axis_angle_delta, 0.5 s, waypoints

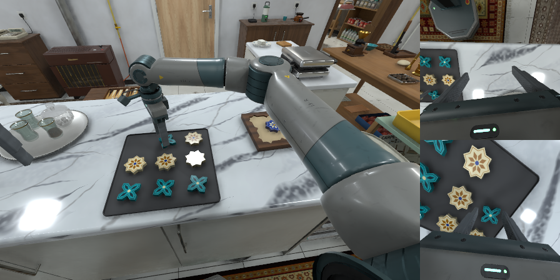R 660 11 949, 0 0 -100, 97 23 0, 69. L 503 379 1102, 0 0 -100, 0 100 0, 128. Base. Head -17 44. Camera 134 -22 1414, 68 -21 -70, -29 -96 0

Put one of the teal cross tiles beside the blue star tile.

right position: 0.5 0.1 -2.3; rotation: -0.04 0.05 -1.00 2.9
left position: 0.0 0.0 0.0; rotation: 0.80 -0.59 0.06 0.1
base: 0.0 0.0 0.0
head: 0.1 0.0
